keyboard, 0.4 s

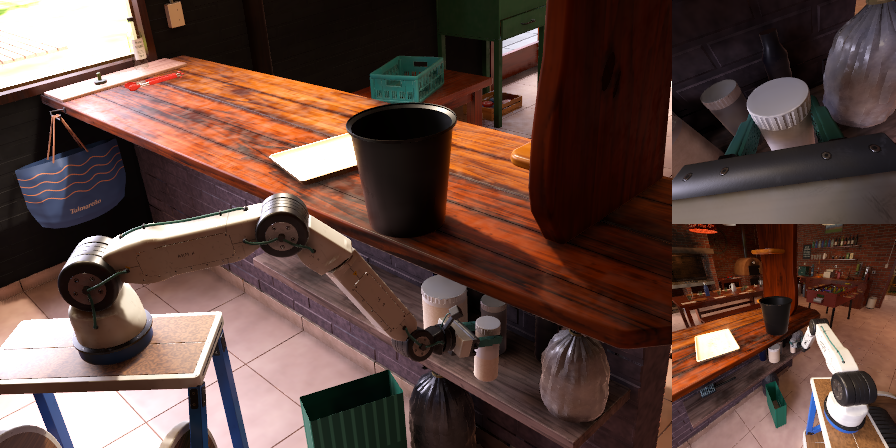R 272 1081 1418, 88 26 39, 41 0 -91, 55. Camera 1249, -5 46 89, 99 10 0

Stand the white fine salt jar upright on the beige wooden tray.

> a80 r50 s11 x10
